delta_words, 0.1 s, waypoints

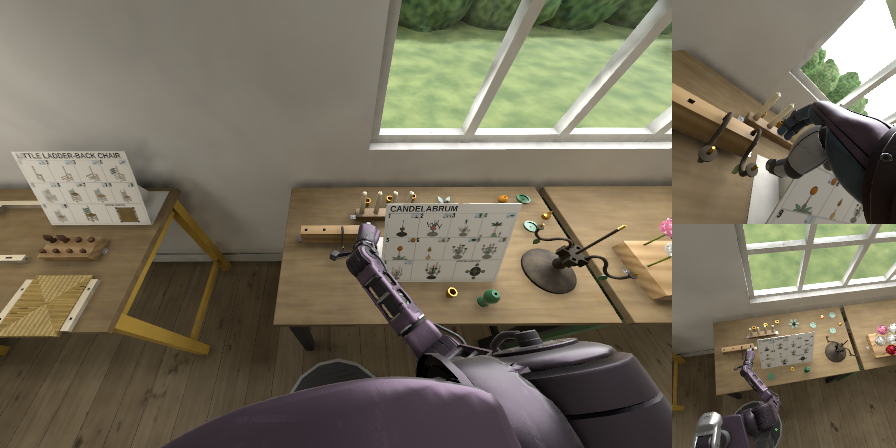R 88 665 405, 8 94 32, 22 -33 92, 36, tips 12 15 104, 20 63 105, 5 64 106, -8 33 56, -18 33 50. Base. Camera 839, 0 82 57, 100 0 0

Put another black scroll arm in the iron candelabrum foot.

R right 1 down 19 near 1 cw 1 open 1t500499500m500500500r500500500l500500500 B500501500
